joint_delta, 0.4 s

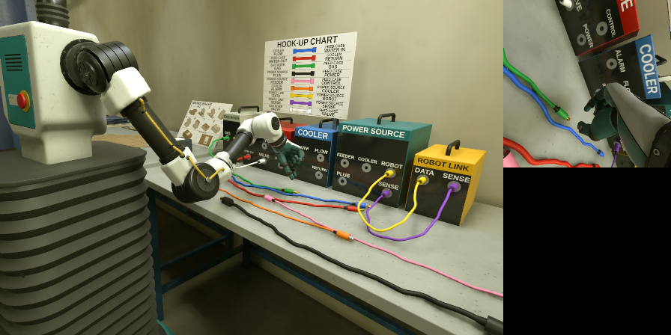R joints 21 25 100 8 -76 -14, 536 -427 73, 6 -42 -91, 99 14 0, 12, tips 15 28 124, 15 66 125, 7 44 74, -10 40 66, -22 39 60. Torso joints 319. Base. Camera -378 -811 377, 82 50 -28, 53 -85 3

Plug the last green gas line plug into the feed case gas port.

R473417486331566456501t501499500i500500500m500500500r500500500l501500500 B500500500
